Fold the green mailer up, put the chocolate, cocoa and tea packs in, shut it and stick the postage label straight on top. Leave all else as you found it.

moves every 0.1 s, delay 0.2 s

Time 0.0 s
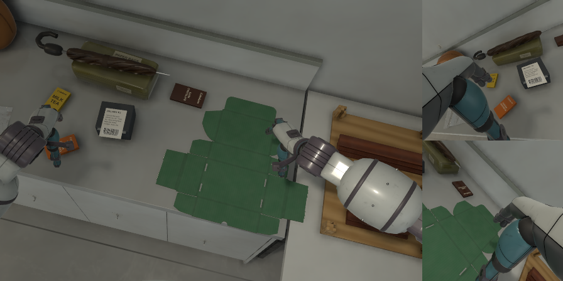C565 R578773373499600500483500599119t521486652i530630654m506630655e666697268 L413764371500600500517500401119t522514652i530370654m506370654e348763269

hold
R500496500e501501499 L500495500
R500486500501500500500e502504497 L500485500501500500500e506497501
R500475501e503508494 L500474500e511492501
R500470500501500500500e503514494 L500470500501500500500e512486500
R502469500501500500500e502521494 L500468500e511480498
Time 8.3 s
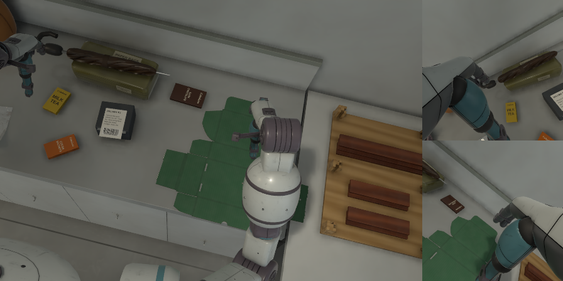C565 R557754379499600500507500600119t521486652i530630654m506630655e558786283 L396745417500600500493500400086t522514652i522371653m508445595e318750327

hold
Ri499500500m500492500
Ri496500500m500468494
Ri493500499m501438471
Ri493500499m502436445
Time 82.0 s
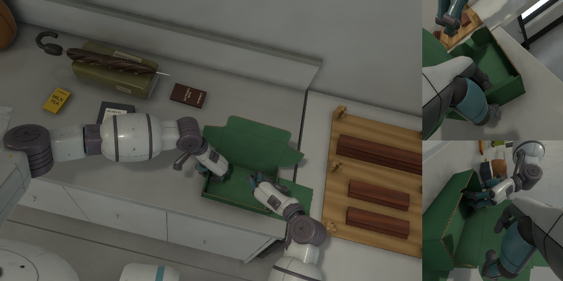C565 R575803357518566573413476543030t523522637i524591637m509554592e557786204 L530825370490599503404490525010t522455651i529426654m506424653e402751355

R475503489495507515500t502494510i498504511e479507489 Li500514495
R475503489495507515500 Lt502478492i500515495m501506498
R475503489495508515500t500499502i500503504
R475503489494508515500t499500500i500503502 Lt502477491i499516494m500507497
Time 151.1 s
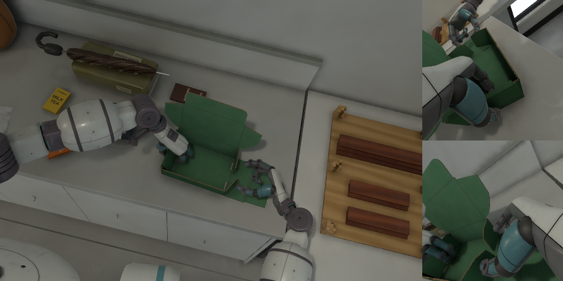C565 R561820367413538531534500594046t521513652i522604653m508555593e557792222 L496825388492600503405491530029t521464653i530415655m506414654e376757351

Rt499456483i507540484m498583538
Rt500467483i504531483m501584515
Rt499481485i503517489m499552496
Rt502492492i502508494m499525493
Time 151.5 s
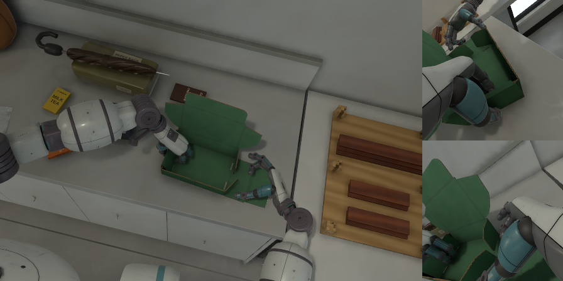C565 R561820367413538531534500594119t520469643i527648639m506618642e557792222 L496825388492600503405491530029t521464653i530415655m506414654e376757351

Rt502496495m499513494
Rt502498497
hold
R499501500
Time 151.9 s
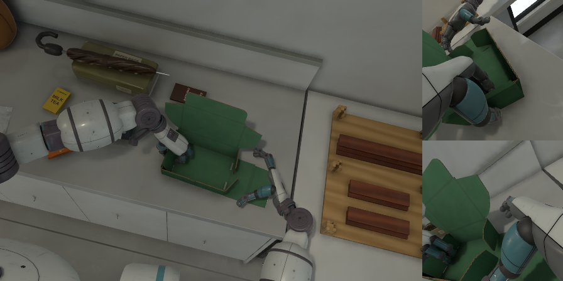C565 R561820367413538531534500594119t521456631i530660631m506658633e557792222 L496825388492600503405491530029t521464653i530415655m506414654e376757351

R493503503
R485505506
R480507508500499500500 Lt501500500
R479507508
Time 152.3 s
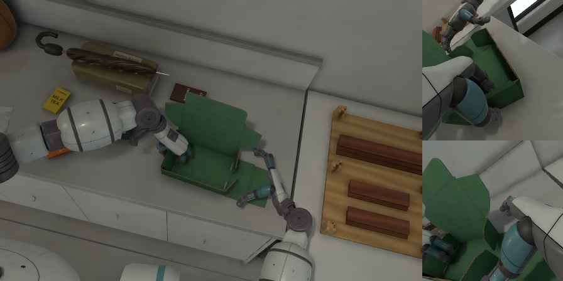C565 R559821368413538531534500594119t521456630i530660631m506660631e556792222 L496825388492600503405491530029t521464653i530415655m506414654e376757351

R479507508
R479507508
R480506508
R480506508t500502501i500498501m500499501 Lt500499500
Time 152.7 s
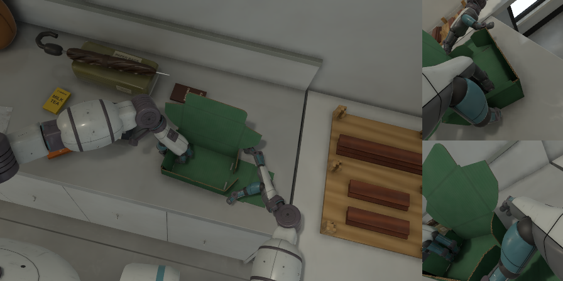C565 R550824371412538530533500595119t521456630i530660631m506660631e552795224 L496825388492600503405491530030t522464653i530415655m506414654e376757351

R487505505t500505504i500495505m500496505 L499499500499500498500t500499500
R494503502500500500500i500495505 L499498500498500496500t501498500i500499500
Ri500496505m500495505 L499497499498499495500m500499500
Rt500506505i500494505m500494505 L499496500498499495500t501497499i500498500m500498500
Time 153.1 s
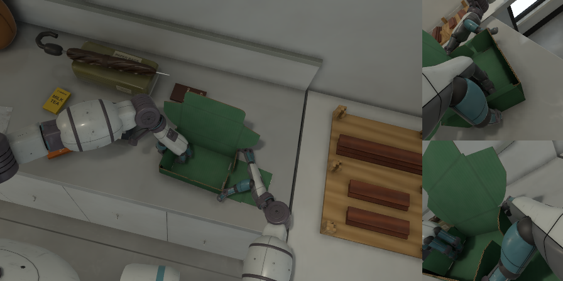C565 R543825373412538529532501595119t521456630i530657634m506658634e550796225 L496825388493600502405493530034t521469654i530415655m506414654e375758350

Rt500509509i500499500m500492507 L499496500498499494500m500498500
Rt500512510i500500499m500493506 L500496500498500494500t501498499i500497500m500497500
Rt500508507m500495504 L500497499t501501499i500496500m500494500
R499501500t499501499i500499500m499500500 Lt502501499m500494500
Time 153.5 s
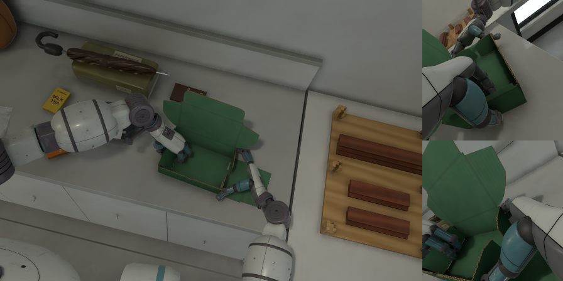C565 R543825373412538529532501595119t522460635i530654636m506650642e550796225 L495824388501600499404501529039t520472654i530413655m505412655e372760348

Rt499502500i500496502m500499500 Lt502500499m500497500
Lt502498499m500501500
R499501499t500505503m500498500 Lt501497499m500503500
Lt501498500i500502500
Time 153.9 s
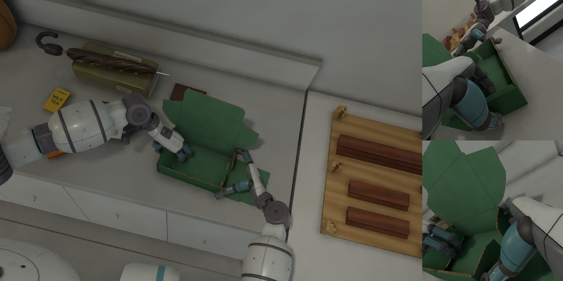C565 R543825373412538529532501595119t522462636i530653636m506648643e550796225 L495823388503600499404503529048t521476654i530409655m505406655e371760348

Rt500503502 Lt500497500i500503500m500501500
Lt501491499i500506499m500501499
R500500500 Lt501486498i500508498m500503499
Lt501486498i500508498
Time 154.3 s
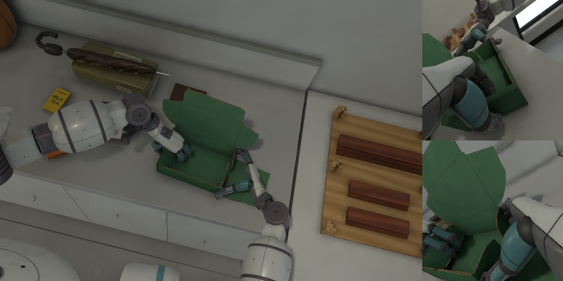C565 R543826373412538529532501595119t522464638i530653636m506647643e550796224 L495823388503600499404503529047t521477654i530410655m505408655e371760348

Lm500503500
Lt501492499i500502500m500501500
Lt501495499i500501500
Lt501496499i500499500m500499500
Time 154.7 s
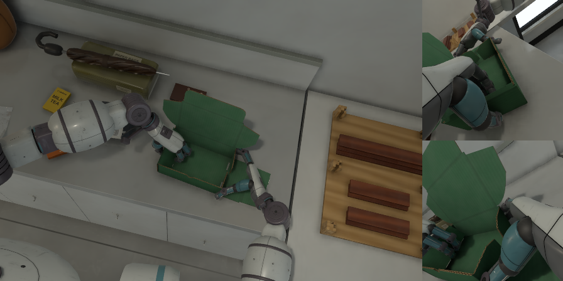C565 R543825373412538530532501595119t522464638i530652636m506647643e550796224 L495824388503600499404503529039t521472653i530415654m506412654e371760348

L501502499t501497499i500499500m500498500
R498501500 L501504499
R497501500 L501506499t500497500
L501505500t501497500i500499500
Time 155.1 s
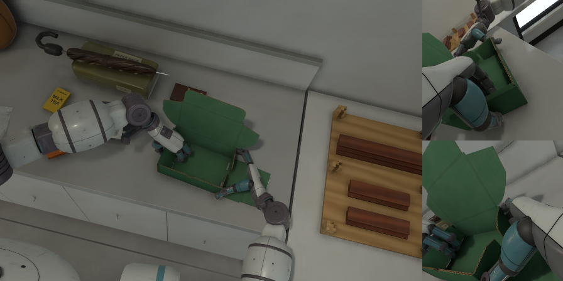C565 R543825373412538530532501595119t522464638i530652636m506647643e550796224 L495824388503600499404503529042t521474653i530414654m505410654e371760348

L501503500
Lt501495499
R497500501 Lt500493499i500502500
Lt501492499m500501500
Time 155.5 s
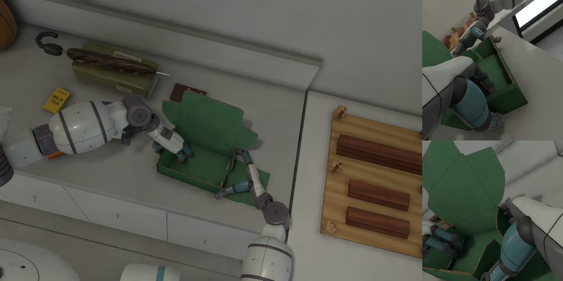C565 R543825373412538530532501595119t522464638i530652636m506647643e550796224 L495825388503600499404503529043t521475653i530412654m505410654e372761347

R497501500 Lt501491499i500504500
R496501500 Li500503500
Lt501493499i500502500
Rt501501501i500499501m500498501 Lt500494499i500500499
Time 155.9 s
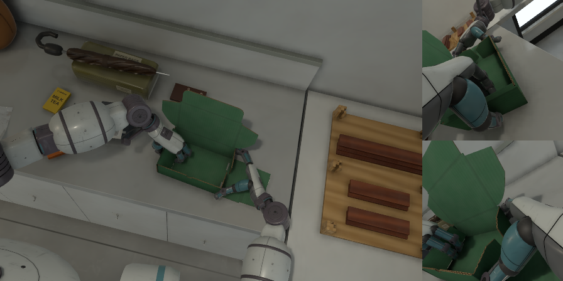C565 R542825373412538530532501595119t521464638i530652636m506647643e549796224 L495825388503600499404503529041t521474653i530414654m505411654e372761347

Lt500496500i500499500
Lm500499500
hold
hold
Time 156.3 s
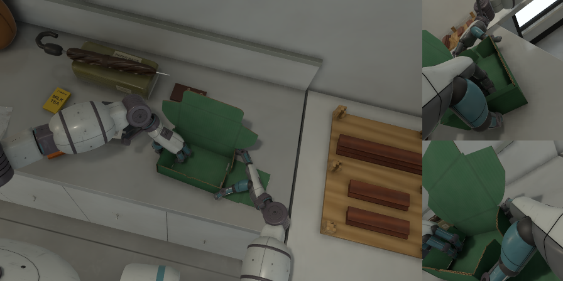C565 R542825373412538530532500595119t522464638i530653636m505647643e549796224 L495825388502600499404503529043t521475653i530413654m506411654e372761347

Ri500499501 Lt501496499
Rt500501500i500499500m500499500 Lt501497500
Rt500500499i500500499m500501500
Rt500500499i500501499m500501499 Lt500495500
Rt500500499i500502499m500502499
Rt500500499i500502499m500502498
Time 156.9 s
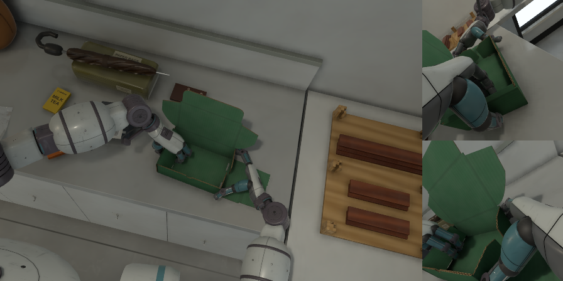C565 R542826373412538530532500595119t521462636i529653636m505647643e549796224 L495825388503600499404503529044t521476654i530413655m505410654e372761347

Rt501498497i500504496m500503497 Lt501495499
R499500501 Lt501496499
Rt501498498i500502498
Ri500499501
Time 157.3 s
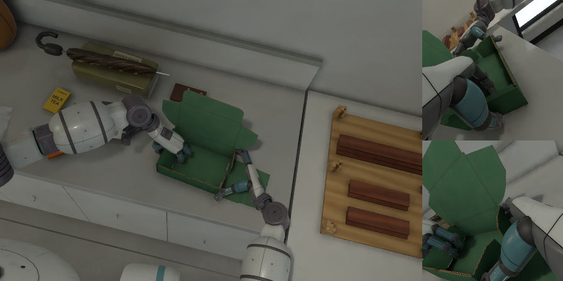C565 R542826372412538529532500595119t521460633i529656633m505650640e549796224 L495825388503600499404503529044t521475654i530413655m505410654e372761347

Ri500497503 Lt501493499i500501500
Rt502500500 Lt501492499i500502500m500501500
Rt501502501i501500500m500500501 Lt501491499
Rt501504506i501498503m500497504 Lt501493499
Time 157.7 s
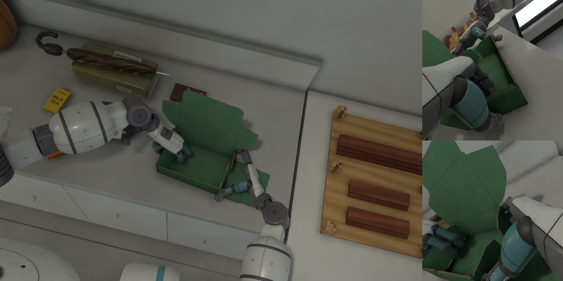C565 R542826373412538529532500595119t521459632i529656634m505651639e549796224 L495826388503600499404503529044t521475653i530413655m505410654e372761347

Rt501509509i500495506m500496504 Lt501494499
Rt501512510i500491509m500495504 Lt501496499i500501499m500499500
Rt501503503i500500499m500495504 Lt501496500i500500499
Rt500503501i500496501m500499500 Lt501496500
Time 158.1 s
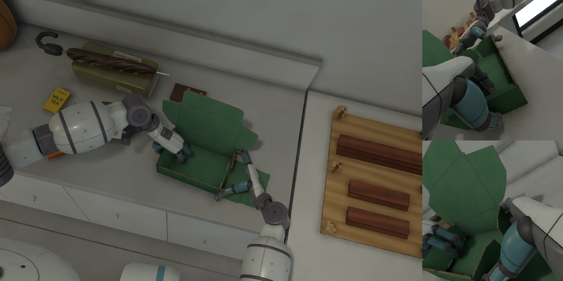C565 R542825373412538530532500595119t521462637i530655637m505648643e549796224 L495826388503600499404503529042t521475653i530413655m505411654e372761347

Lt501493499i500501500
Rt500504503i500494504m500499500 Lt501489499i500504500m500502500
Rt500505504i500495503 Lt501489498
Lt501490499
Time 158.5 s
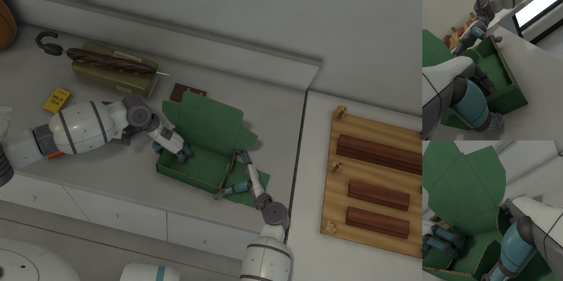C565 R542825373412538530532500595119t521463637i530653637m505646644e549796224 L495826388503600499404503529044t521475653i530412654m505410654e372761347

Rm500498500 Lt501493499i500502500
Lt500495499i499500500m500499500
Lt500496499i500499500
Lt500497500
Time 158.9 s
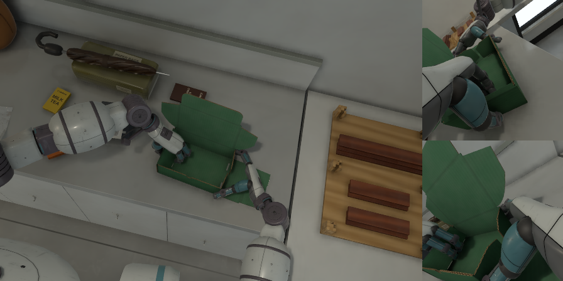C565 R542825373412538530533500594119t521465640i530651638m505645644e549796224 L495826388502600499404503529040t522473653i530414655m506412654e372761347

Rt500502501i500497502m500498501 Lt500497500m500499500
Rt500503502i500496503 Lt500498500
Ri500495503m500497502
Rt499504502i500494504m500496502
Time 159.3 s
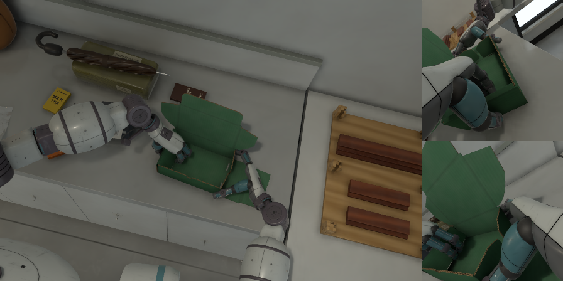C565 R542825373412538531533500594119t521466640i530651639m505645644e549796224 L495826388503600499404503529043t522475653i530413655m505410654e372761347

Rt499505502i500494503m500495502
Rt500506503i500494503
Rt500507504m500495502
Rt500507504i500495503m500495502
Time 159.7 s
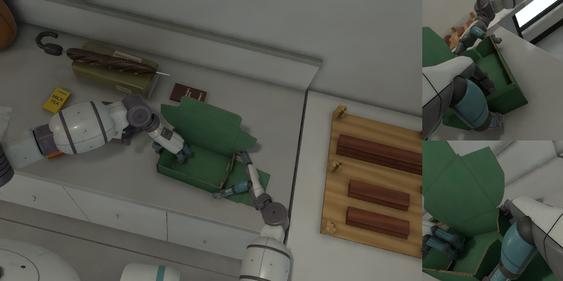C565 R542825373413538531533500594119t521467641i530648641m505643646e549796223 L495826388503600499404503529043t521475653i530413655m505410654e372761347

Rt500508504i500495503m500494502
Rt500509504i500495503m500493502
Rt500510504i500495503m500492503
Rt500511504i500494503
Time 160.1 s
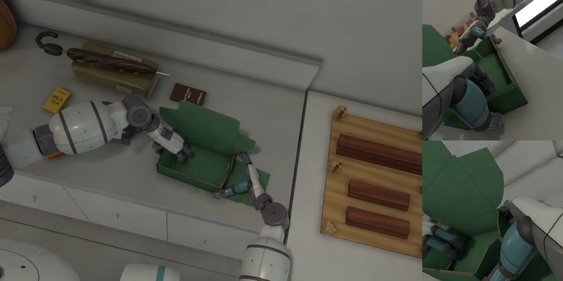C565 R542825373413538531533500594119t521469642i530645642m506642646e549796223 L495826388503600499404503529043t522475653i530413655m505410654e372761347

Rt500511504m500491503 L500499500500500499500t500490499i500503500m500501500
Rt499512505i500492504m500489503 L498493501500500498500t501478496i500510498m501505499
Rt499512505i500491504m500488503 L497488501499501497500t503466491i499518495m501509498
Rt499513505 L497485502499501497500t503464488i499520494m500510497
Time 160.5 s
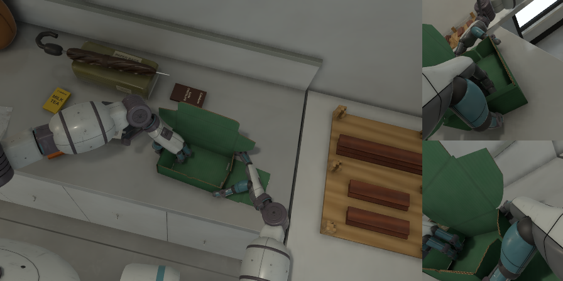C565 R542825373413538531533500594119t522472643i530645643m506642647e549796223 L495825388503600499404504529042t522474653i530413655m505411654e371761347

Rt500511504i501492504 L498485501499501497500t503465488i500516495m500510498
Rt500508503i501493504m499489503 L499484500499501496500t502472491i500509498
Rt500507503i502493504m499490503 L499487500498501496500t502474491i500509498m500504500
Rt499505502i502493504m498491503 L498492501498501496500t502473490i500513496m500505499
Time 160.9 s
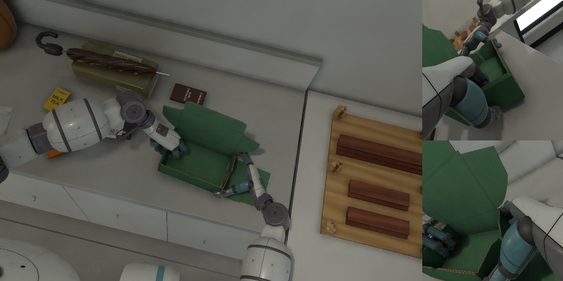C565 R543825373413537531533500594119t521473643i529646642m507643648e549796224 L492820389507600498405507530012t523458651i530429651m506423651e367760347

Rt499504502i502493504m498491502 L498497501498500496500t502473489i500516495m500506499
Ri502494504m498492502 L499499501499500497500t501473489i500517494m500506499
Rt498503501i502494503m498493501 Lt501473489i499517494m500506499
Rt498503501i502495503 Lt501472489i499518493m500506498
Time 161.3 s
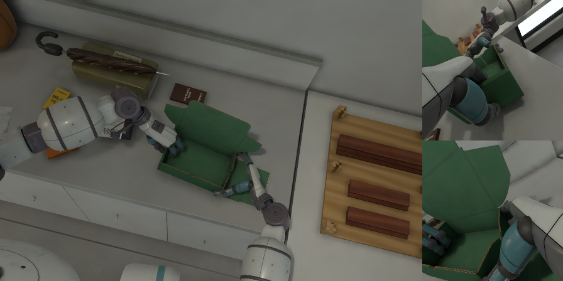C565 R543825373412537531533500594119t522472643i529647642m507643648e549796224 L491817389512599496406513530006t523454651i530429653m506427651e365761346

Rt498502500m498494501 L502499499m500506498
Rt498502501 L502500499
Ri502495503 L502501499500500500500
L503503499501500502500
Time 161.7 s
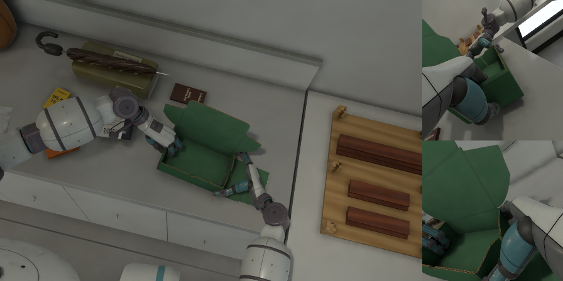C565 R543825373412537531533500594119t522472643i530648642m507643648e549796224 L490818389512599496406513530004t523453651i529430653m506428652e365761345

L503505499502500505500
L504507499502500506500
L504507499502500505500
L503507499502500505500
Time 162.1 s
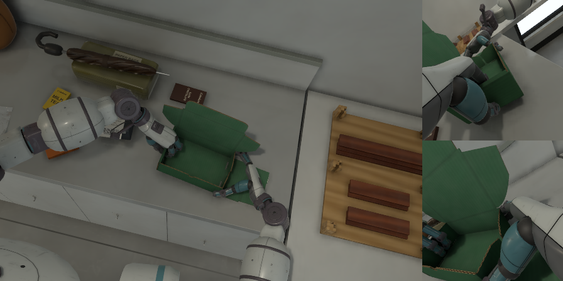C565 R542825373412537531533500594119t521471643i530648642m507643648e549796224 L490820389507600497405508531004t523454651i529430653m506429652e367760347

L503507499502500506500
L503507500502501506500
L503507499502501506500
L503508499502500506500t501471487i500515494m501505498e508494506
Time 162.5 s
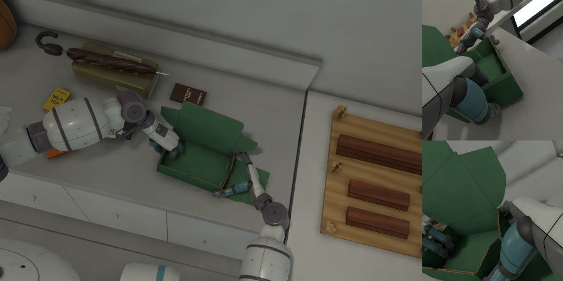C565 R542825373413537531533500594119t521471643i531648642m506643648e549796224 L491823389499600500405499531004t522454652i529431653m506430651e370759349

L502506500502500505500e507494505
L502503500e504497503
Le502498501
hold
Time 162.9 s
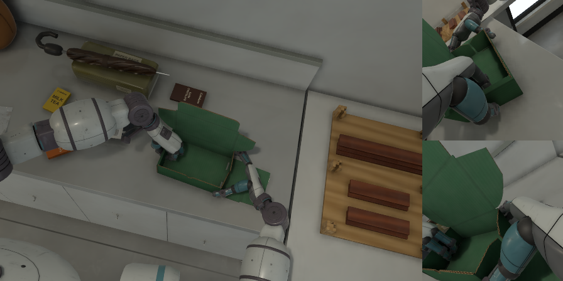C565 R542825373413538531533500594119t521471643i531647643m505643648e549796224 L491826389492600502405491531004t523455652i530432652m506430651e372757350

Ri499496502
Lt500481493i500508497m500503499
Lt500497499i500501500m500501500
Lt500501500i500499500m500499500
hold
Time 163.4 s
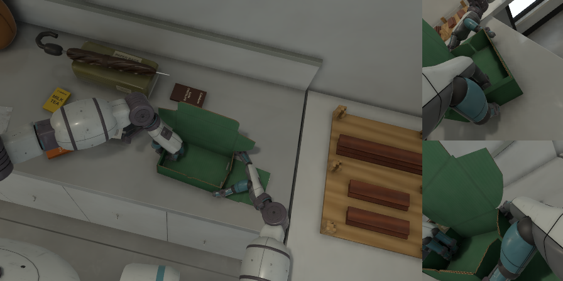C565 R542825373413538531533500594119t521471643i531648643m505643648e549796224 L491826389492600502405491531004t523455652i530432652m506430651e372757350

Lt500499499i500499500m500498500
hold
Lt499491498m500497502
Lt501478494i499509497m500501501
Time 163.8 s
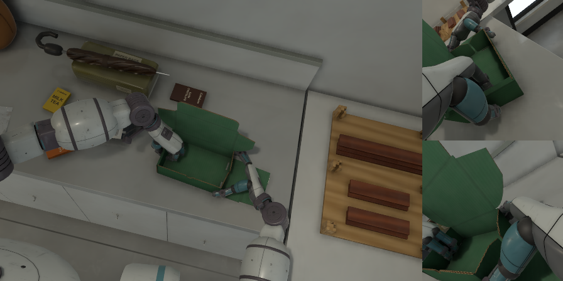C565 R542825373413538531533500594119t521471643i531648643m505643648e549796224 L491826389491600502405491531009t523459652i530430653m506429651e373757350

Lt503467487i499517493m500506499
Li499518492m500507497
Lt503470487i500519492m500507497
Lt503470487
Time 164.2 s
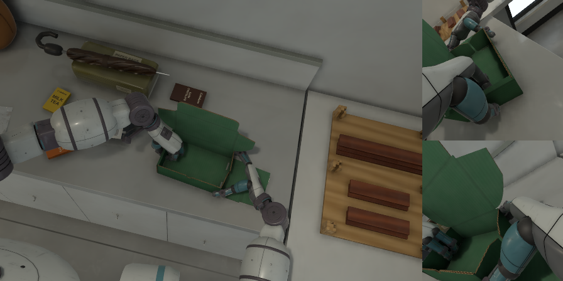C565 R542825373413538531533500594119t521471643i530648643m505643648e549796223 L491826389491600502405491531004t522454652i529431653m506429652e372757350

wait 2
Rt500502501i500497501m501495502
Rt500501501i500499501m500498501
Rt500500499i500501500m499500500
Rt500499499m500500499
Ri500500499m500501499
Rt500498499i500500499m500501499
Rt500497498i500501498m500502498
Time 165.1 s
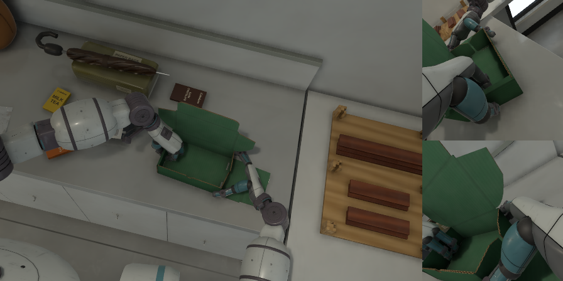C565 R542826373412538530533500595119t521470642i531650641m505645646e549796224 L491826389491600502405491531004t523454652i530431653m506429652e372757350

Rt500492496i500505495m500507494
Rt500491490i500508491m500510490
Rt500489487i499508491m500510490
Rt501496492i499503497
Rt503499496
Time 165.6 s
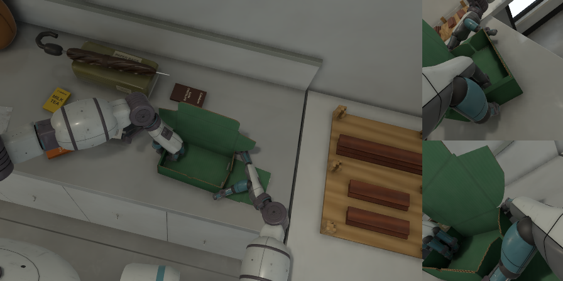C565 R542826373412538530532500595119t519460633i530657633m505655637e549796224 L491826389491600502405491531004t523454652i530431653m506429652e373757350

Ri500498502
R507497498t504498496m501500500
R515493494t505497496
R521490492500501500500
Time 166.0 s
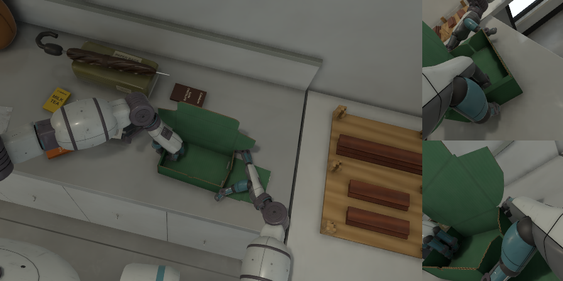C565 R543825372412538529532500595119t519461633i530657633m505657634e550796224 L491826389492600502405491531003t523454652i530430653m506429652e373757350

R523489491t502497498
R522489491
R521490491
R515494494
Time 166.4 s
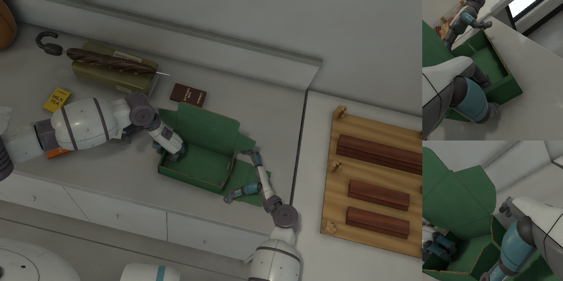C565 R552821369412538530533500594119t521460633i530657633m506657634e554793221 L491826389492600502405491531003t523454652i530430653m506429652e373757350

hold
hold
Li499520491
R500499500
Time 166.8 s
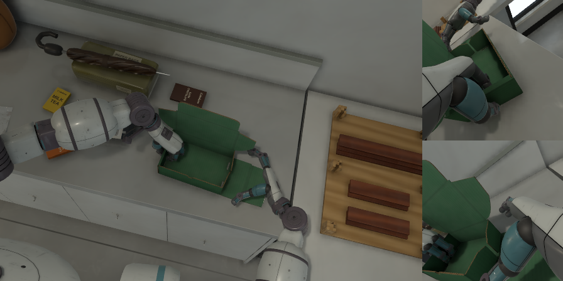C565 R556819367412538530533500594119t521459632i530657633m506657634e555792221 L491826389492600502405491531003t523454652i530430653m506429652e373757350

hold
R500500500t501500500i500499501
Rt501504504i498495506m499484506
Rt501512512i495488512m500440504
Rt498521516i493479516m501410478
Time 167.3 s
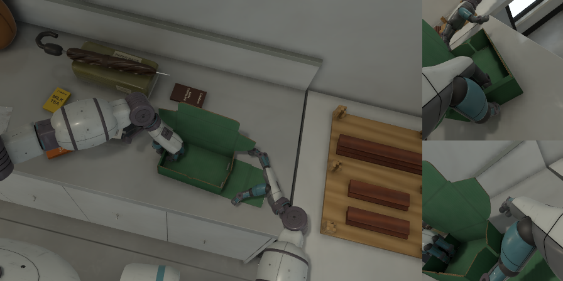C565 R556819367412538530533500594119t522459633i530656634m506657634e555792221 L491826389492600502405491531003t523454652i531431653m506429652e373757350

Rt497522514i494478513m503421458
Rt501515508i497483508m501458458
Ri498492503m501488479
Rt501503501m501496491
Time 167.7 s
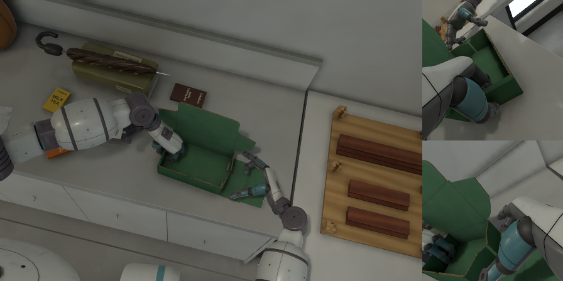C565 R556819367412538530533500594096t520481650i523634651m507562609e555792221 L491826389492600502405491531003t523454652i531431653m506429652e373757350

Rm500498496
hold
hold
hold
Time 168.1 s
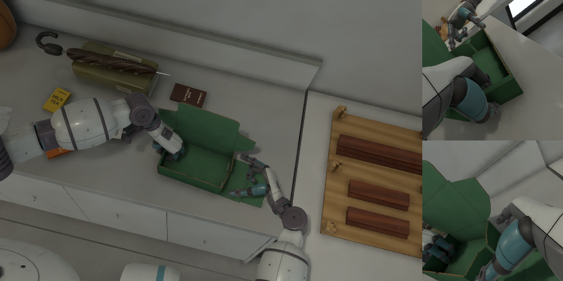C565 R556819367412538530533500594085t521486652i522629653m508555594e555792221 L491826389492600502405491531003t523454652i531431653m506429652e373757350

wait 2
R508481491t500507502i499492502
R513464482500500499500t500510502i499488502
R504461476502499494500t500513501i500486501
R488470475505498489500t500512500i500488500
